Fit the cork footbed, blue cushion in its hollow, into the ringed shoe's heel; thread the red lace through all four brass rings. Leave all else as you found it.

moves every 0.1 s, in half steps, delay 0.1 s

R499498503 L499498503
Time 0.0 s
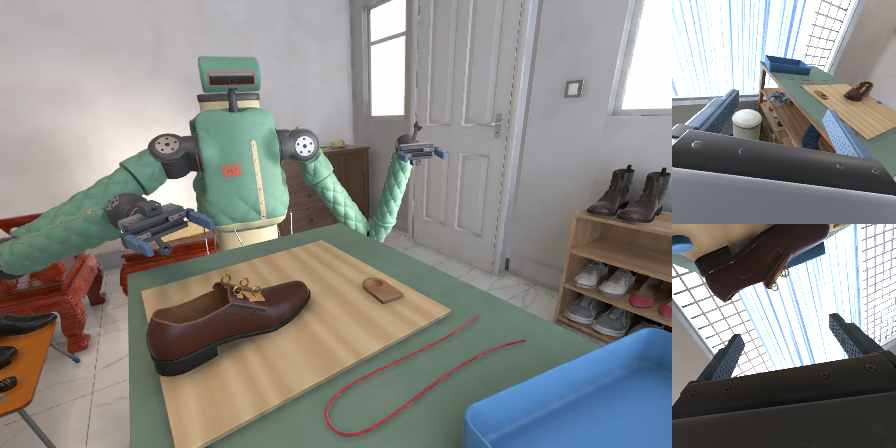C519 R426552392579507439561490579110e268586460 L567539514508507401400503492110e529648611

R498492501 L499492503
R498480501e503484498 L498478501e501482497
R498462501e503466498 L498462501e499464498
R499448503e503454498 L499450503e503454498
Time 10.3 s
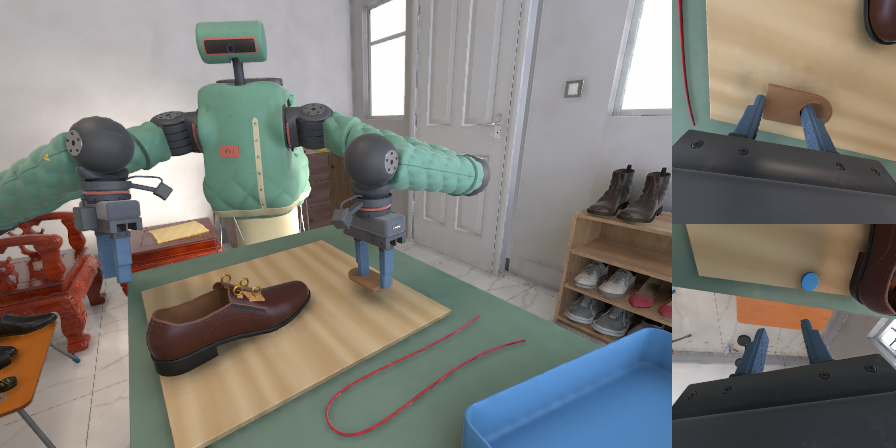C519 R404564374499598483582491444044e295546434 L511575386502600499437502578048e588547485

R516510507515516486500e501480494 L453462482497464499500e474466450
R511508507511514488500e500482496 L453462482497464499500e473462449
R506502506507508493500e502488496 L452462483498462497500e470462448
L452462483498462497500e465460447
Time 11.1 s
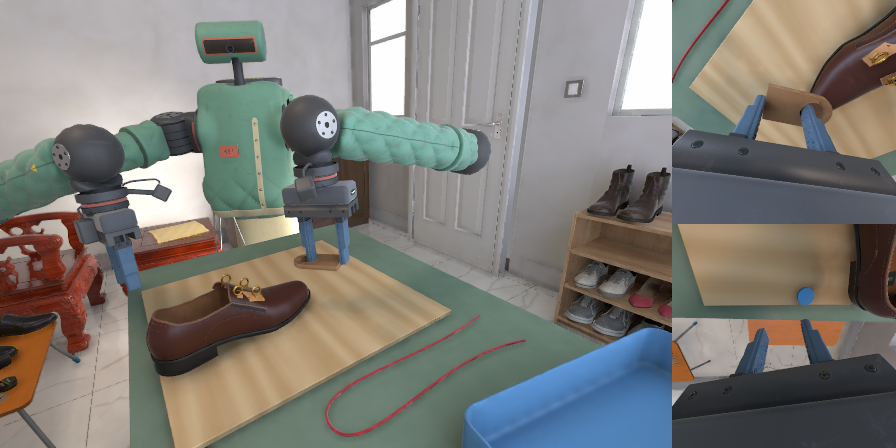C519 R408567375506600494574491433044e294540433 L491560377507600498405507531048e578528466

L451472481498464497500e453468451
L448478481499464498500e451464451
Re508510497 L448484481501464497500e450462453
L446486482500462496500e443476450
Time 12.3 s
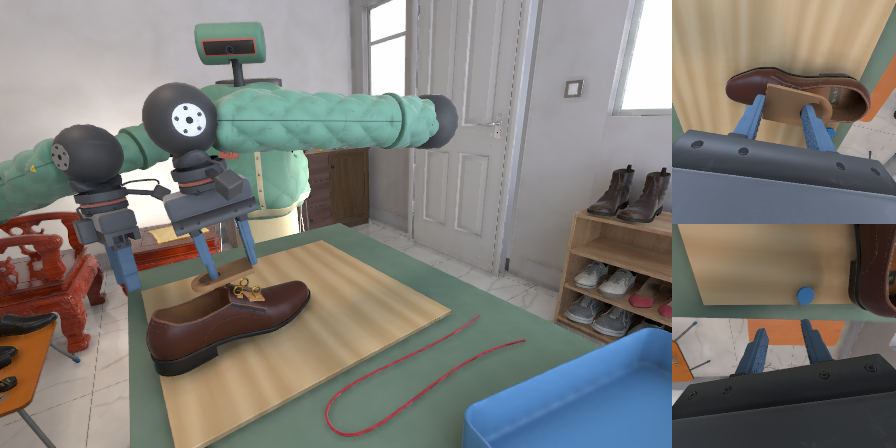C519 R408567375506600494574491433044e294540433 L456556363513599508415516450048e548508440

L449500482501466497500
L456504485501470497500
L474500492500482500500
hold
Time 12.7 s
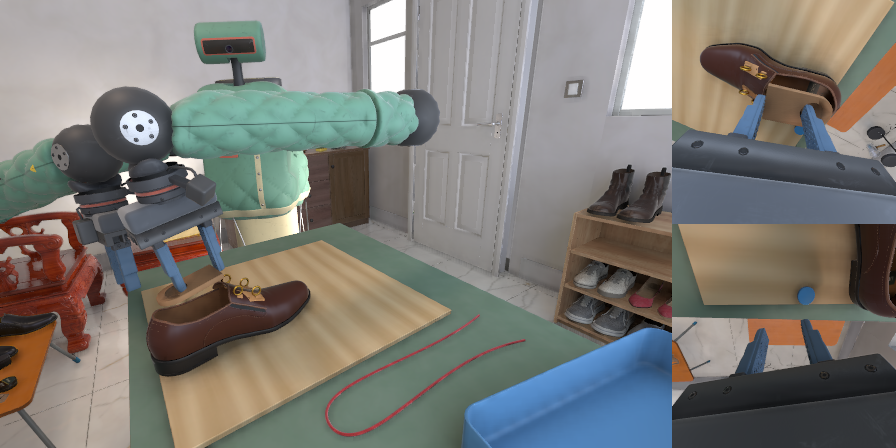C519 R407567375506600494574491433044e294540433 L446557359513598512430518431048e537505434

L501494502
hold
hold
L501498502
R504496502 L504500502
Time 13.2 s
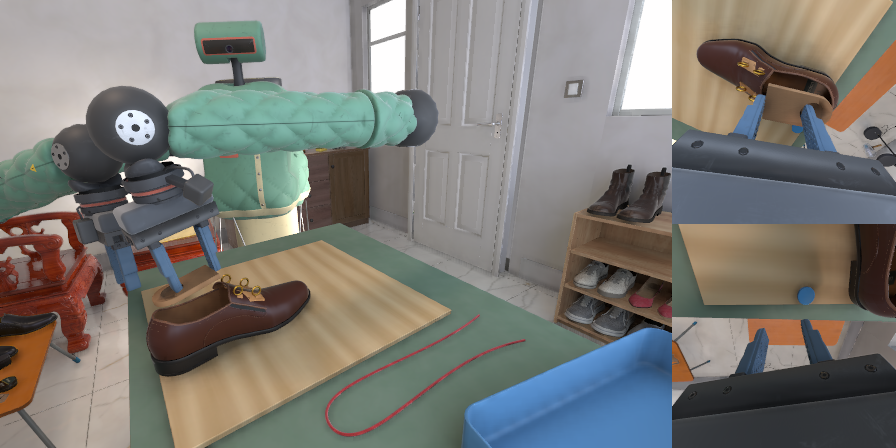C519 R407567375506600494574491433044e294540433 L445557359512599512430517430048e536505434

hold
R504496502
hold
hold
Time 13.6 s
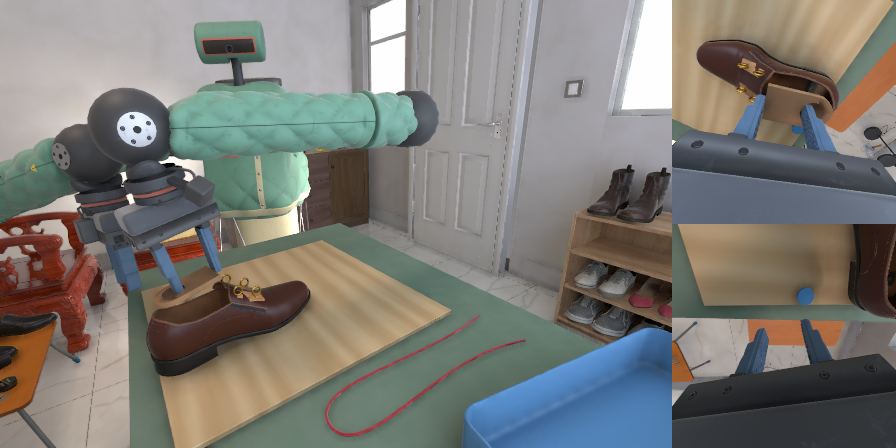C519 R408567375506600494574491433044e294540433 L446557359512599512430517430048e536506434

L501516502
L501536502
L500548504
L500550504
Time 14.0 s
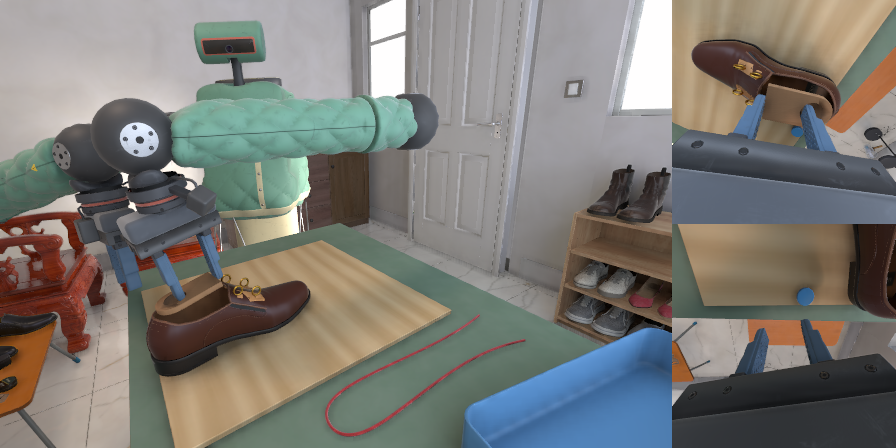C519 R408567375506600494574491433044e294540433 L446561359512599512430517430048e536508434

L500544500495500503500
L498534497491500508500
L497530499489500512500
L497526499489500512500
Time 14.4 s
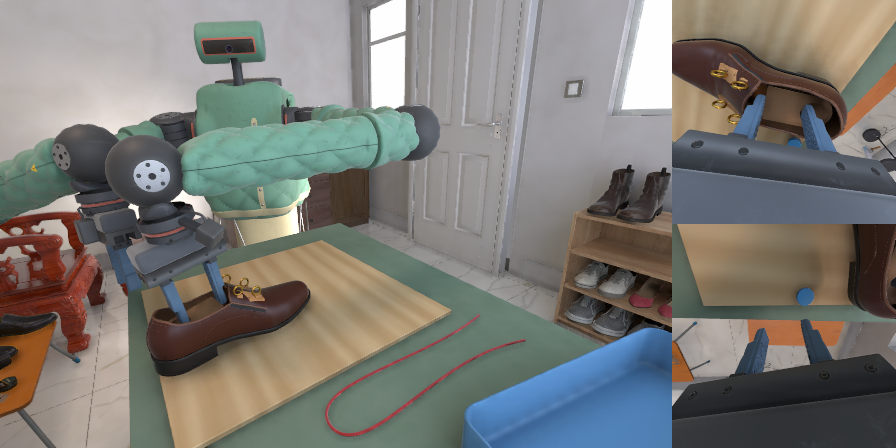C519 R408567375506600494574491433044e294540433 L445571358510599509430513430048e538513435

L497520499490500511500
L497518499492500510500
hold
hold
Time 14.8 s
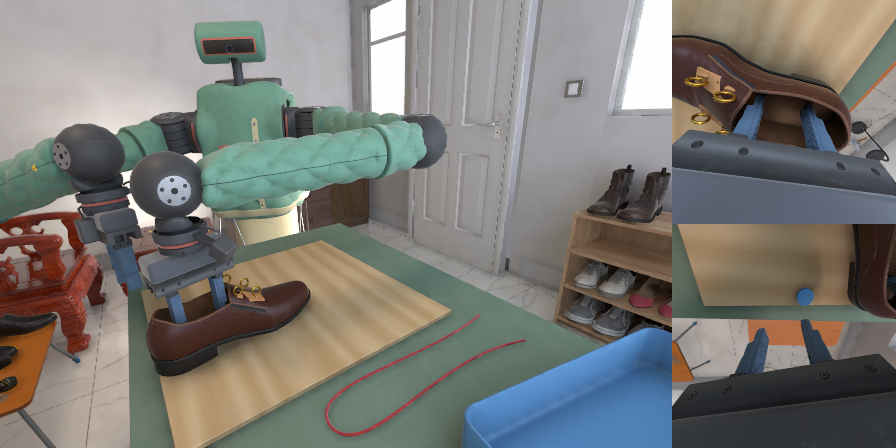C519 R408567375506600494574491433044e294540433 L445577358501600502429502429048e542518437

L501498502
hold
L501498502500500500510
L499498503500500500504
hold
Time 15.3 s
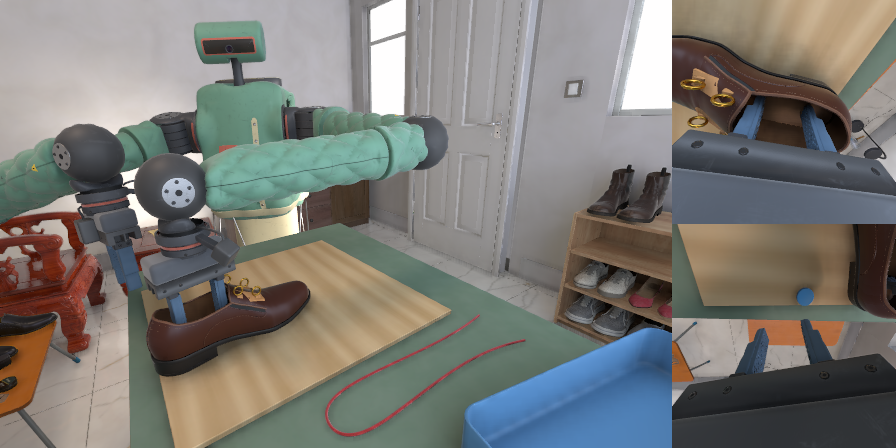C519 R408567375506600494574491433044e294540433 L445577358501600501429501429048e543518437

hold
hold
hold
L501496502
hold
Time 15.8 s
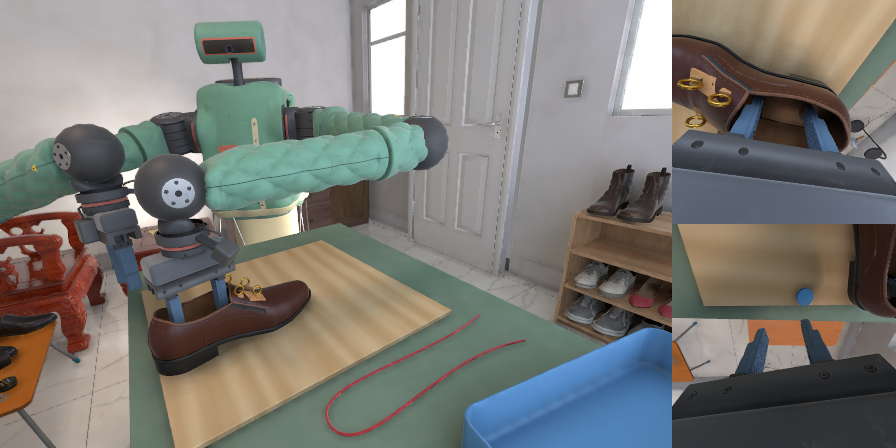C519 R408567375506600494574491433044e294540433 L445577358501600501429501429052e543518437

hold
L499480503
L499458503
L499428503501500497500
L505410504503500493500
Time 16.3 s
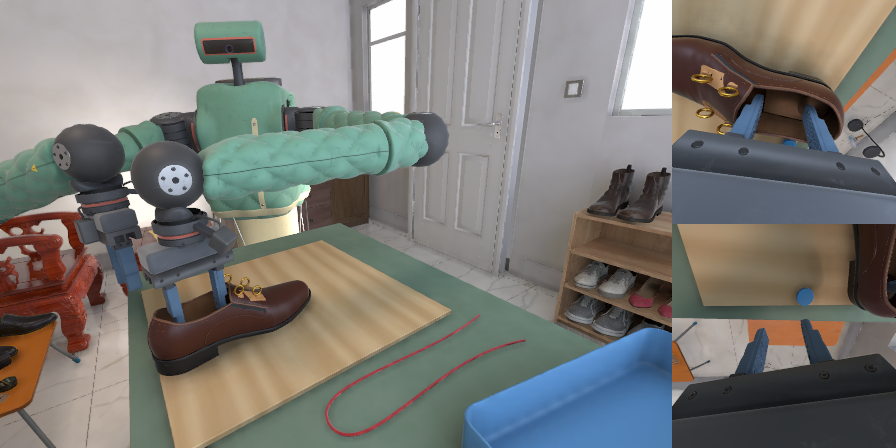C519 R408567375506600494574491433044e294540433 L445572358501600501429502429052e543516437

L520416506502508492500
R503498501 L539432506498516489500
R524510492 L558458506494522490500
R544522484 L571478508489528490500e541484524
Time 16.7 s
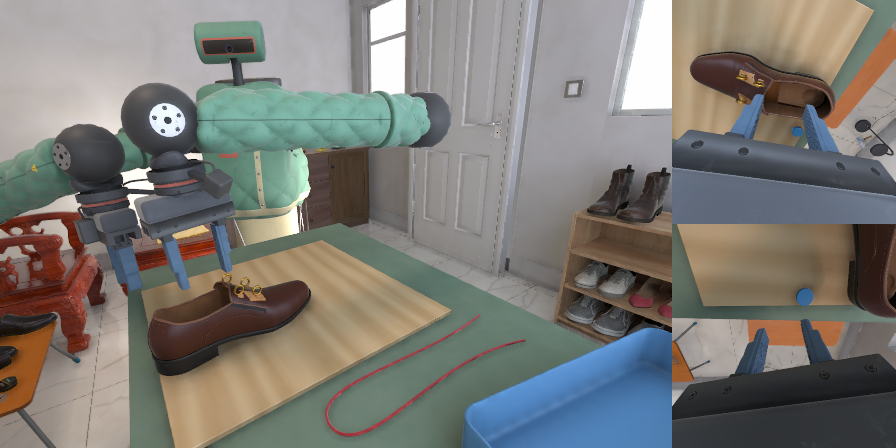C519 R409567375506600494574491433044e295540433 L450555358508600500424506435052e544507438

R553542479 L580490507485532491500e550486530
R547552480 L578492508483532492500
R527552490 L576494509484532493500
R508538497 L572492507484532493500
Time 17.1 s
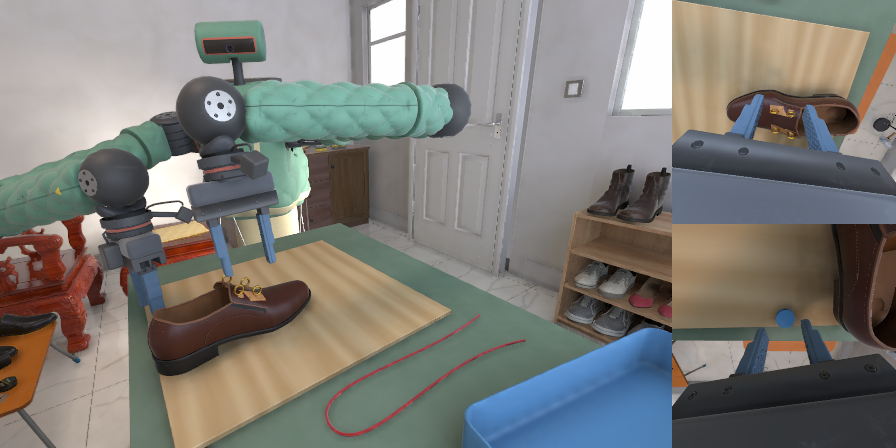C519 R419577371506600494574492433044e303544429 L467554360513598487411505454052e556503446

R498530501 L572492507484532493500
R498522504 L571492508483532496500
R498512504 L574492509482532497500
R498502501 L572492507482532497500
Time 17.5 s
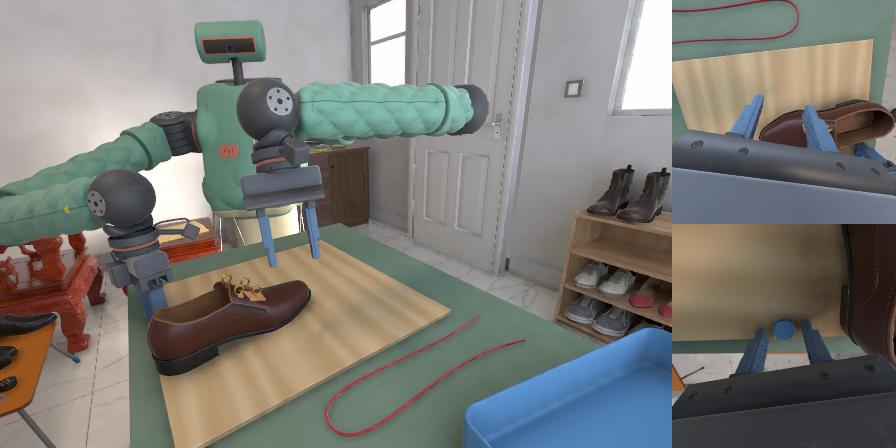C519 R419584371506600494574491433044e304548430 L483553361511595471403505477052e571503458

L570494506483532499500
L568496507484532501500e552514562
L569500509482532502500e554516568
L565504509482532502500
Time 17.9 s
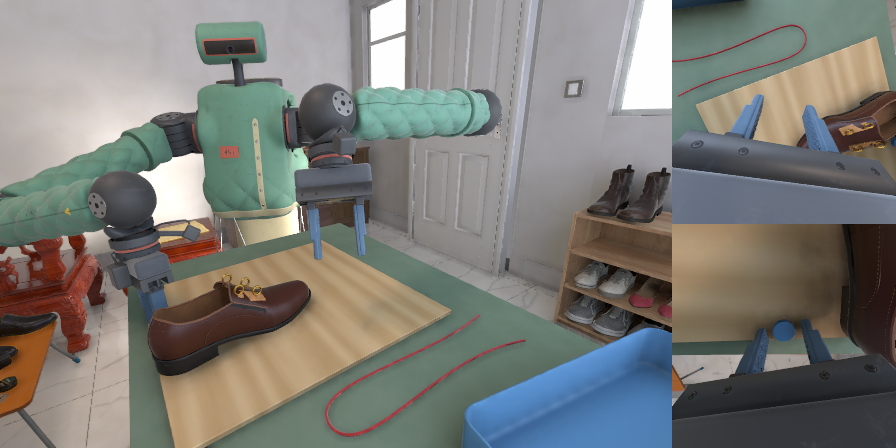C519 R419584370506600494574491433044e304549430 L500553363503590457400504501052e585505474

L566508508483532503500
L566516508483532503500
L564514508483530506500
L563518510484532508500
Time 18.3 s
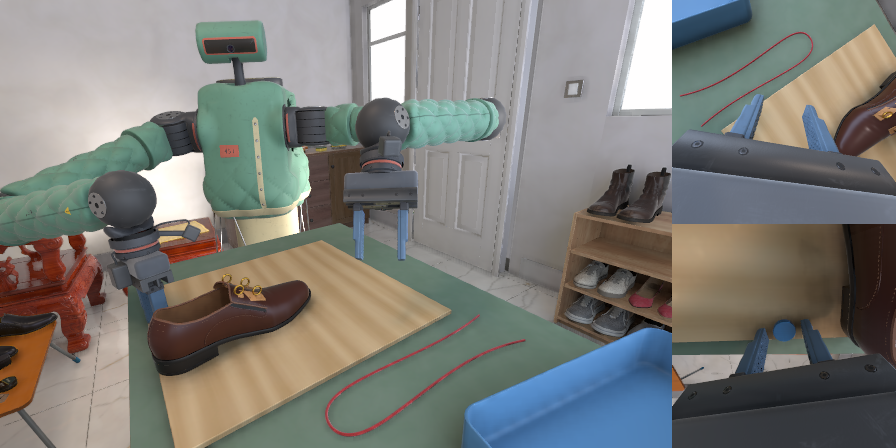C519 R419584370506600494574491433044e304548430 L514555364489584447403503525052e597510491

L563518510484532508500
Re508504497 L563518510484532508500e524516558
L562518513485534509500
L560516512487532510500
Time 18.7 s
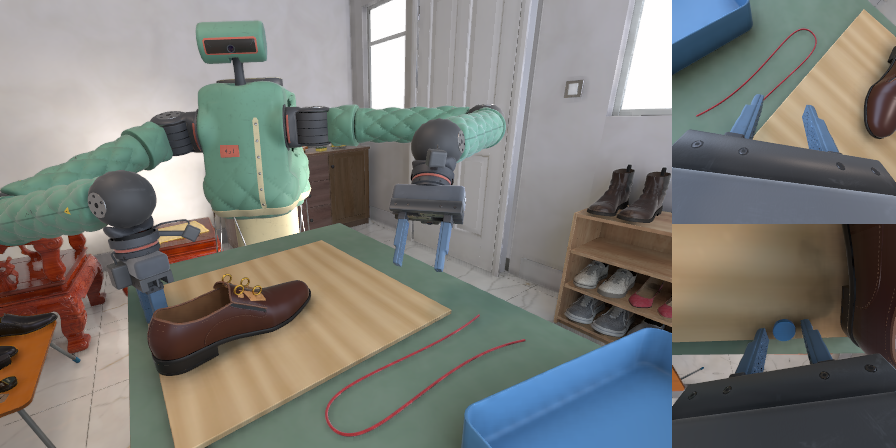C519 R419584370506600494574491433044e304548430 L529560366471576442412502547052e605515508

L562518513487532510500
L564518512486532511500
L565518514487532513500
L561516514487532513500
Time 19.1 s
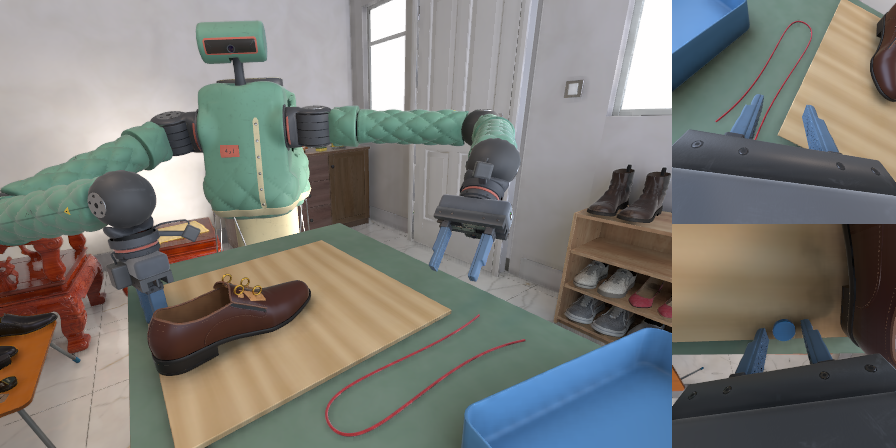C519 R419584370506600494574491433044e304548430 L543565369451567444425501567052e609518519

L558514514489532512500
L548512513491528512500
L527504509495516508500
hold
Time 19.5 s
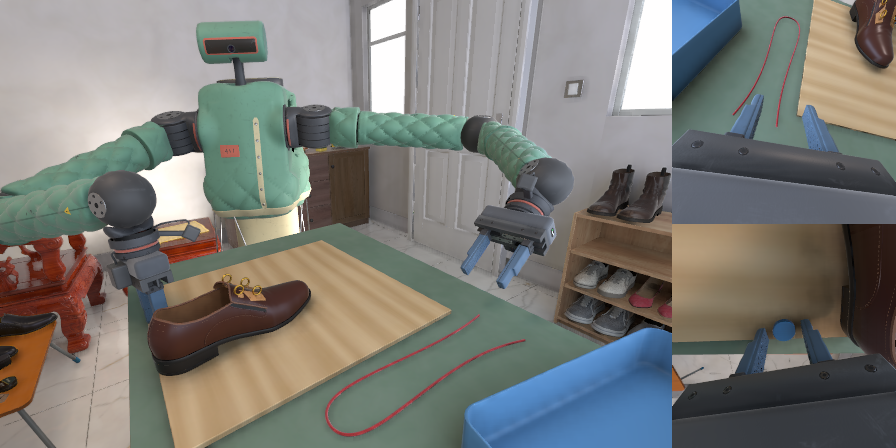C519 R419584370506600494574491433044e304548430 L555569371434558452441500581052e609523523

hold
L497496502
hold
hold
L497496502
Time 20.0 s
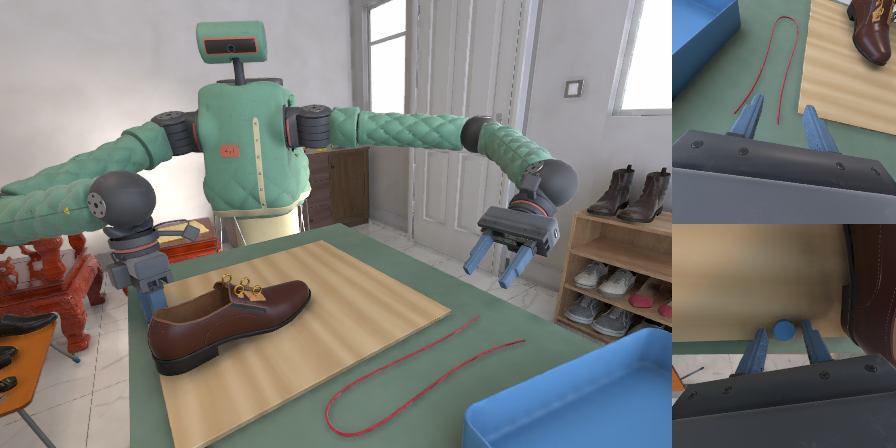C519 R419584370506600494574491433044e304548430 L556569372433558452442500581052e609523523

L494496501
R497496502
hold
hold
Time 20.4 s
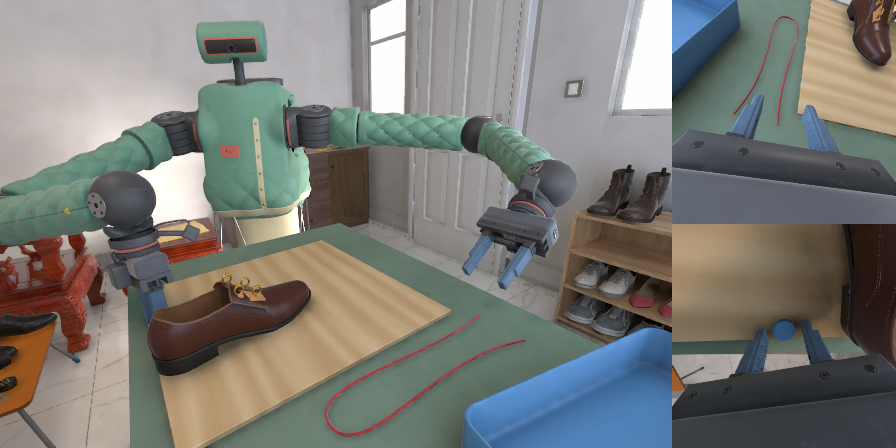C519 R419584370506600494574491433044e304548430 L555569371434558452442500581052e609523523

hold
R498498501500500500481
hold
R499496503
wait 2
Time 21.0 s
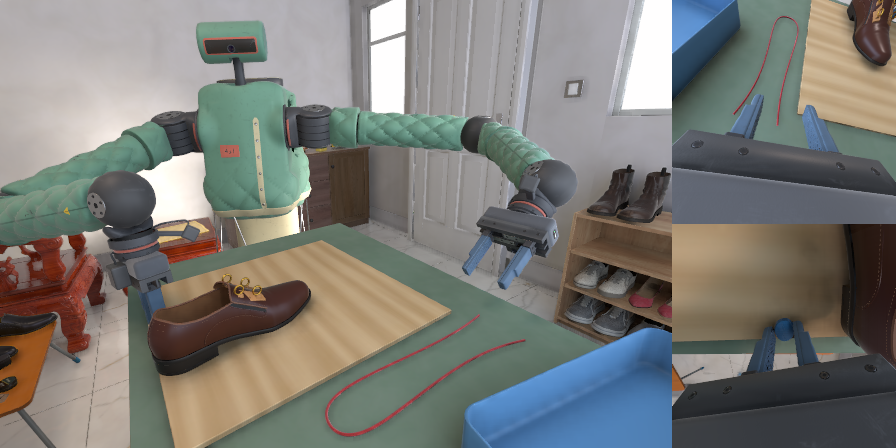C519 R419584370506600494574491433025e304548430 L555569371433558452442500581052e609523523

hold
hold
R498496501
R498486501500502500500
R500470500499506498500
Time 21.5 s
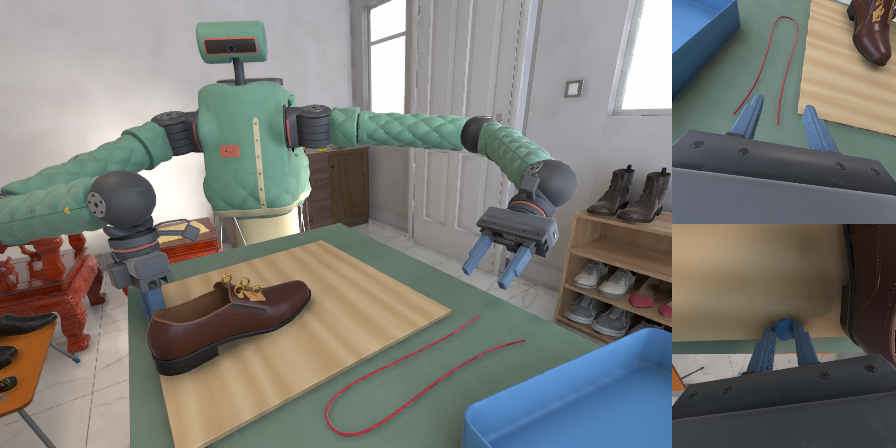C519 R419584370506600494574492433025e304548430 L555569371433558452442500581052e609523523

R502460499499514498500
R503462498499526498500
R507462496499534498500
R508462495496536498500
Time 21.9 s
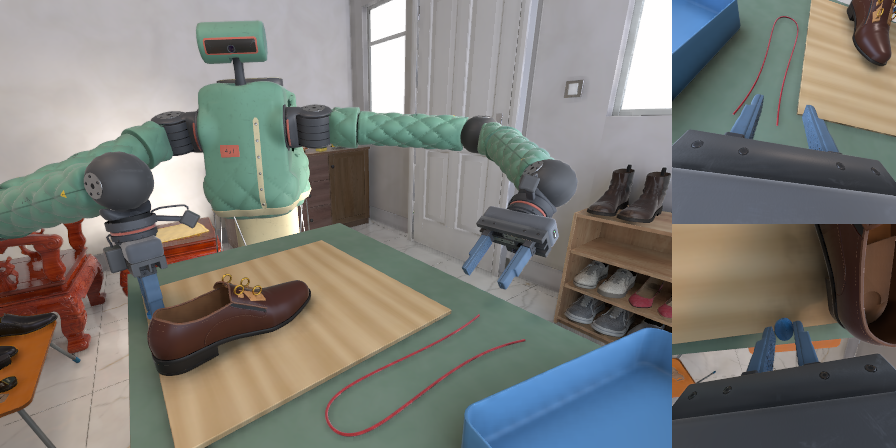C519 R420576370506600492563490423025e305546429 L555569371433558452442500581052e609523523

R507462496496536498500
R507462496496536498500
R507462496497536499500
R507464496497536499500
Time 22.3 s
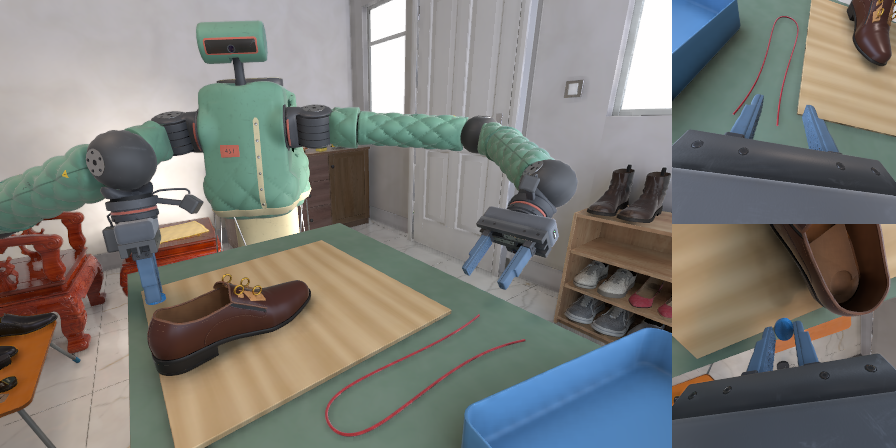C519 R422568368505599488540487409025e308544427 L555569371433558452442500581052e609523523

R507464496497536499500
R508466495496534498500e522476486
R509468492496536498500e518456484
R509470492496536500500e523458484
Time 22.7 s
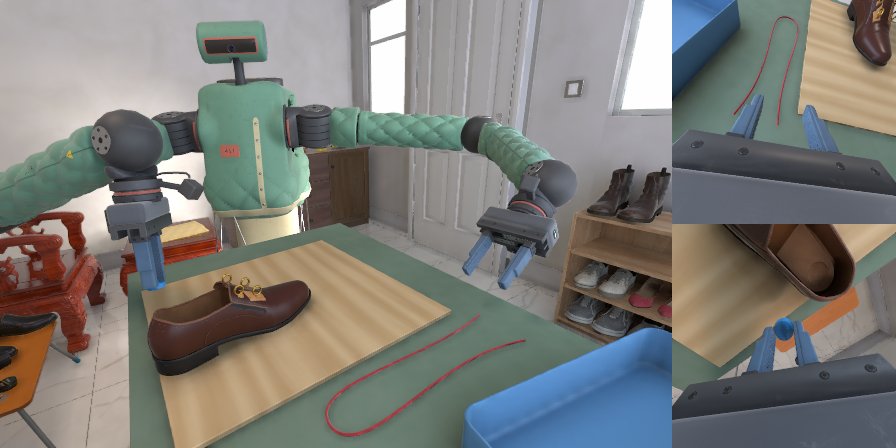C519 R424561367502599485514485402025e311540425 L555569371433558452442500581052e609523523

R512476493496536500500e534478483
R515482491497534499500e537484484
R516484488497534499500e534468483
R519486488496536500500e534460483
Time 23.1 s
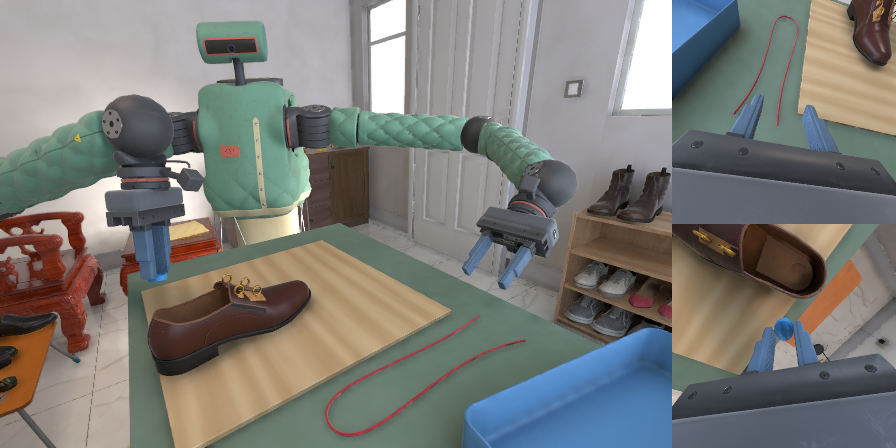C519 R428557364498598483487483402025e315533422 L555569371434558452442500581052e609523523

R520490487496536500500
R522496486498536501500e547486485
R525498484498536501500e549470484
R525498484496536500500e552474484
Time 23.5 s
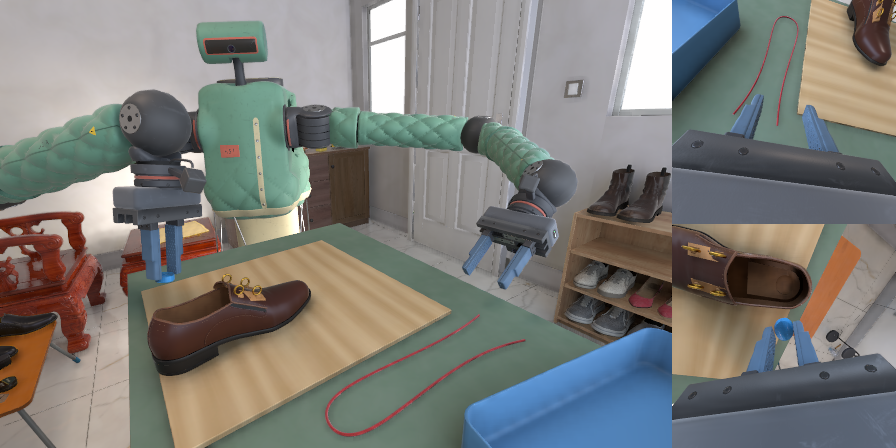C519 R433556361492598482461480410025e321526420 L555569371434558452442500581052e609523523

R527500486496536500500e557492486
R525502484497536502500e555486487
R525502484497534502500e555474487
R522498486497530502500e552472489
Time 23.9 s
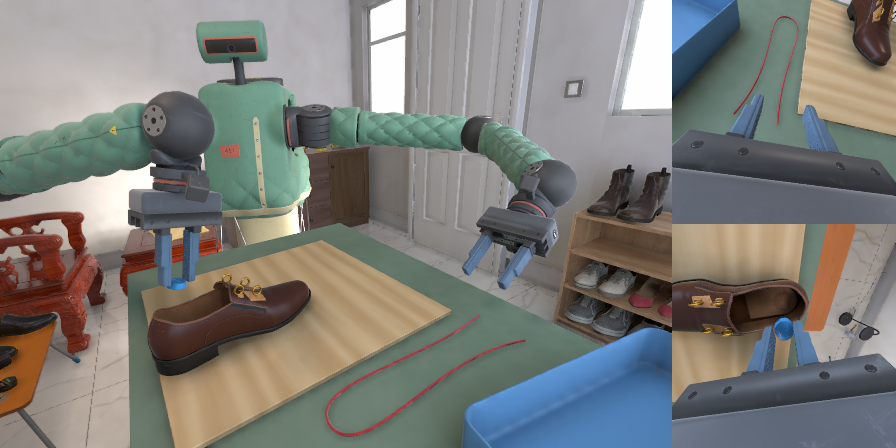C519 R439557357485597483438477425025e330520417 L555569371434558453442500581052e609523523

R516498492498522501500
hold
hold
hold
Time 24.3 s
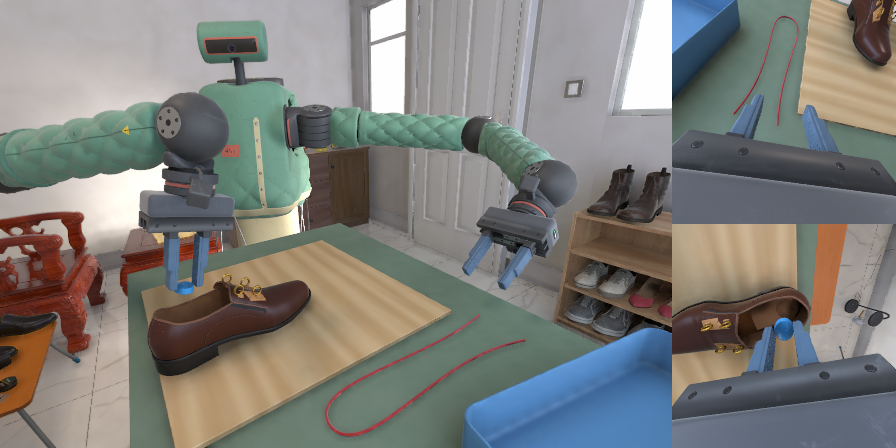C519 R442558355482597484429476434025e336516416 L555569371433558453442500581052e609523523

R499496503
hold
hold
R499496503
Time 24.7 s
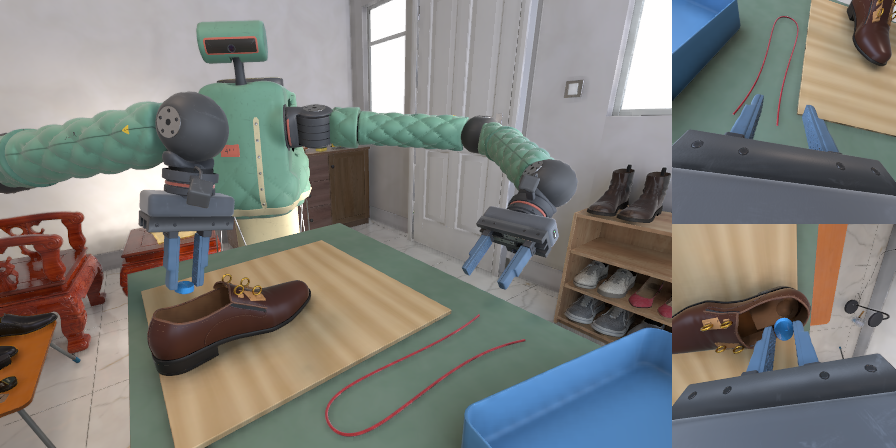C519 R442557355482597484429476434025e336516416 L555569371433558452442500581052e609523523

hold
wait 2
R494516499
R491538494498500501500
R488550491
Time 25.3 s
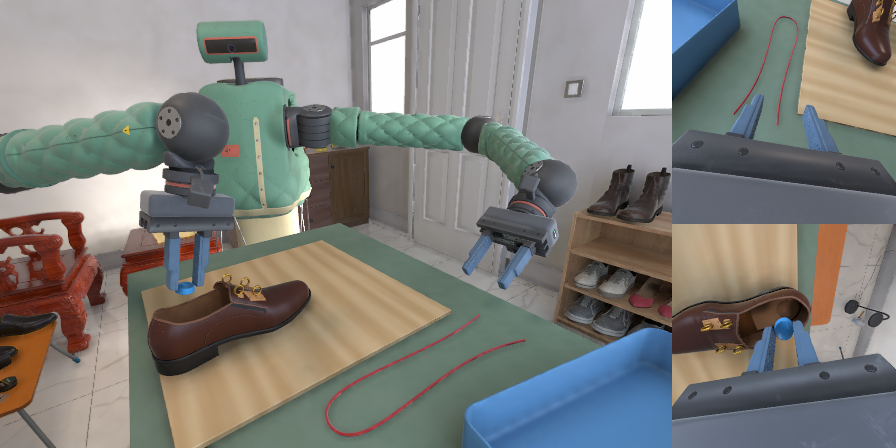C519 R442559355482597484429476433025e336517416 L555569371433558452442500581052e609523523

R489550493498500501500
R490544495498500501500
R492534495
R493524497
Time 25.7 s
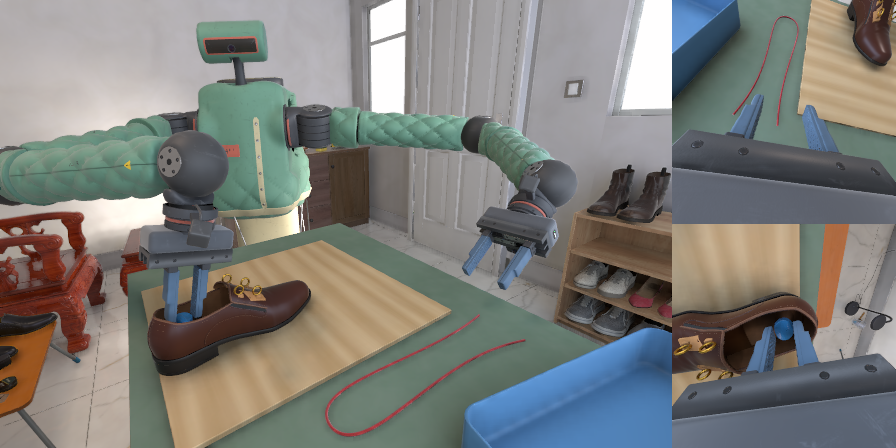C519 R440570353481597483430475434025e335523416 L555569371434558453442500581052e609523523

R494518499e513512499
R496508500e511500498
Re513502499 Le497502483
hold
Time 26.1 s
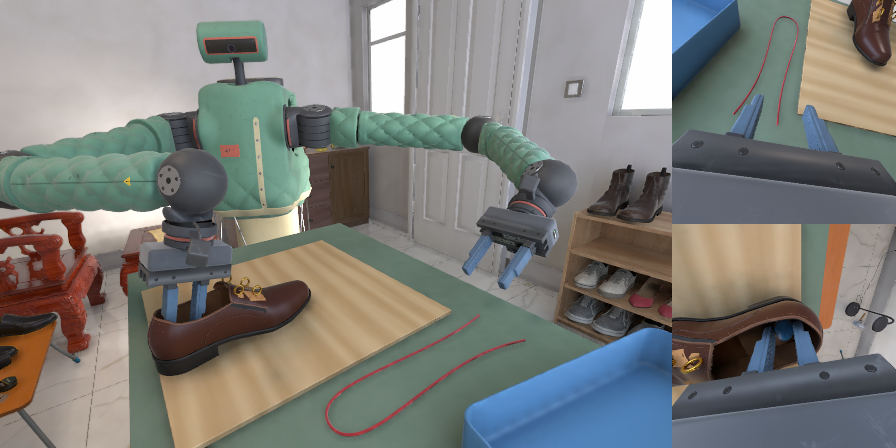C519 R439575352481597483430474434025e335524416 L555569371434558452442500581052e609523523

hold
hold
hold
hold
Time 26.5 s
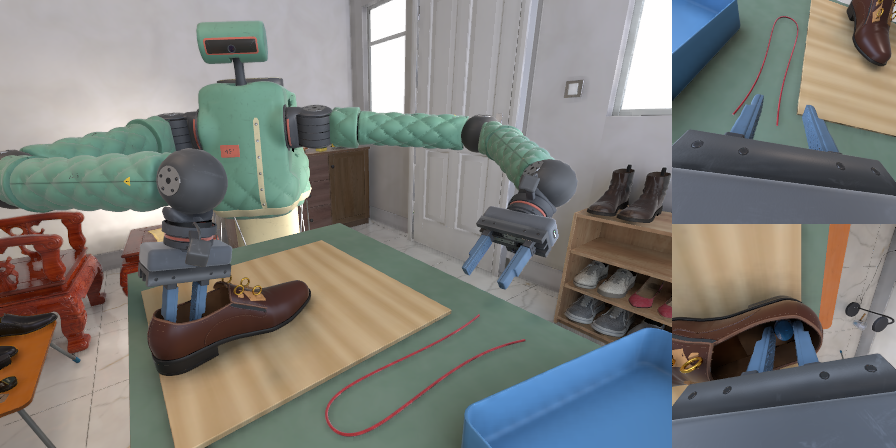C519 R439575352481597483430474434025e335524416 L555569371433558452442500581052e609522523

R496496500
hold
hold
hold
